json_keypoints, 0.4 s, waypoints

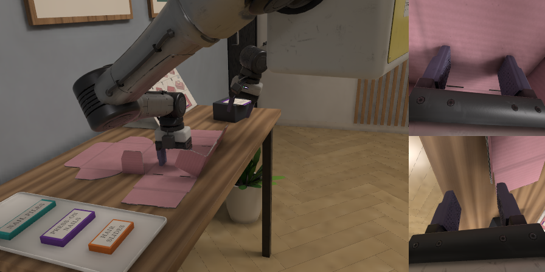R 417 -269 898, 28 12 -95, 88 38 30, 54. L 479 -13 796, 0 0 -100, -92 -40 0, 70. Base. Camera -195 646 1207, 61 -72 -34, -78 -63 -5
{"right": {"points": [384.1, -282.5, 1012.3, 385.0, -282.6, 886.8, 449.4, -254.6, 908.8]}, "left": {"points": [479.7, -13.5, 915.9, 438.1, -31.3, 796.0, 520.6, 4.4, 795.8]}, "base": [0.0, 0.0, 0.000]}

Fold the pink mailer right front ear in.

{"right": {"points": [365.2, -297.5, 949.9, 366.6, -297.1, 824.3, 431.0, -269.3, 846.7]}, "left": {"points": [479.8, -11.5, 905.9, 438.5, -29.3, 786.0, 521.0, 6.6, 785.9]}, "base": [0.1, 0.0, 0.000]}
